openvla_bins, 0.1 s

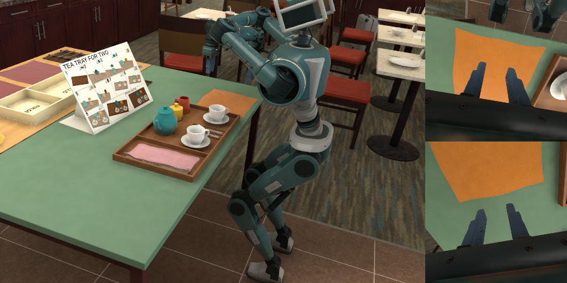R -13 -356 1969, -8 87 49, -39 43 -82, 34. L 181 -304 1913, -7 86 50, -39 43 -81, 34. Base. Camera 810, 8 -87 -49

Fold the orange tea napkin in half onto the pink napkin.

127 139 134 128 128 128 78 126 139 134 128 127 128 79 128 128 128
